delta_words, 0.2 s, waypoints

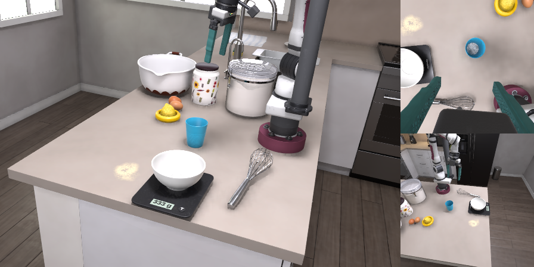R 67 283 1110, -10 99 13, 51 -6 86, 80. Camera 625, 3 44 90, 100 -8 0

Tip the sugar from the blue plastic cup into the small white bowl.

R left 11 down 34 near 6 tipaway 4 cw 6 tipleft 4
